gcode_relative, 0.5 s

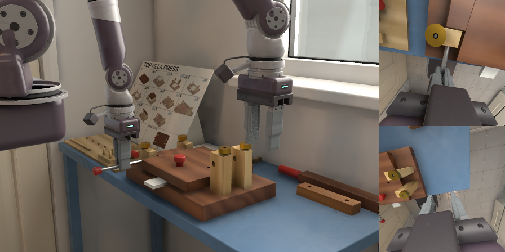R 448 -333 191, 0 1 -100, 0 -100 -1, 42. L 349 51 60, 0 0 -100, 0 -100 0, 9. Base. Camera -123 -876 409, 58 78 -24, 80 -59 -1

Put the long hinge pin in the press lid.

T2 G91 G1 X12.0 Y-0.4 Z0.7 A0.0 B0.0 C0.0 S0.0
